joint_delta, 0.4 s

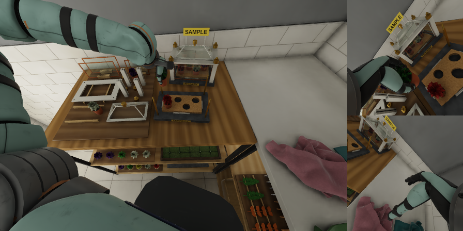R joints -42 113 76 121 120 -78 58, 428 -300 287, 0 0 -100, 98 20 0, 81, tips 13 -10 103, 18 89 104, 3 90 105. L joints 123 78 -111 124 88 -73 108, 506 224 173, -1 0 -100, -99 -16 1, 31, tips 13 -17 104, 21 -60 105, 6 -61 105. Torso joints 204. Base. Head 20 47. Camera 156 27 492, 50 23 -83, 34 -94 -6

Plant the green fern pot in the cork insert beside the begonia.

R502499502501502497501500t500500500i500500500 L455335481431448487673485t501485497i499507498m500507498 E499500
